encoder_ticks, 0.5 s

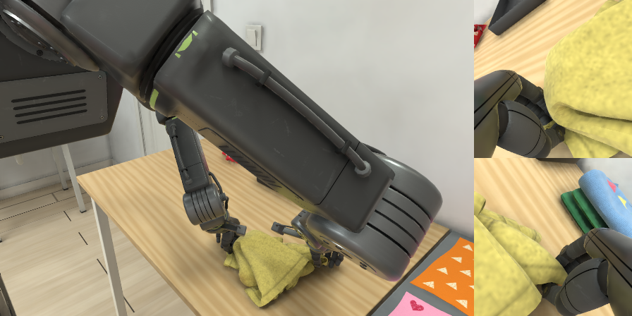R joints 43 38 -91 80 12 -31 66, 494 -162 776, 0 0 -100, 95 32 0, 0, tips 14 40 99, 17 51 104, 4 52 103, -11 52 103, -24 54 92. L joints 58 1 -130 83 31 -79 145, 370 6 772, -4 -2 -100, -88 -48 5, 1, tips 14 -38 100, 17 -52 104, 4 -53 104, -11 -52 102, -23 -54 92. Torso joints 862. Base. Camera -16 -506 1311, 57 71 -42, 78 -63 -1
2533,2480,1016,2954,2189,1695,2797,0,14,40,99,17,51,104,4,52,103,-11,52,103,-24,54,92,2712,2060,571,2992,2400,1151,3700,1,14,-38,100,17,-52,104,4,-53,104,-11,-52,102,-23,-54,92,862,0,0,2048

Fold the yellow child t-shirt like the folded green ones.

2533,2480,1016,2954,2189,1696,2797,0,15,52,95,17,38,100,3,46,102,-11,47,103,-23,49,92,2707,2056,572,2993,2398,1145,3703,0,15,-52,94,17,-39,100,3,-45,102,-11,-48,102,-23,-49,92,862,0,0,2048
